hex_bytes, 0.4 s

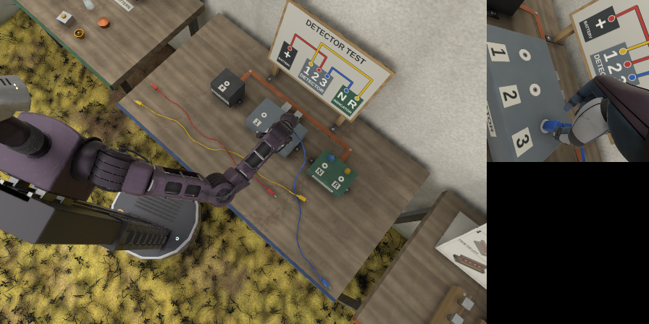R 178 1071 431, 27 96 -7, 21 1 98, 15, tips 12 19 104, 13 59 105, 5 36 62, -8 33 56, -18 33 49. Base. Camera 1204, 1 96 27, 100 -1 0

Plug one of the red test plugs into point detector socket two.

B978985B764D8AF912CE2800800800800800800800800800800800800800800800800800800
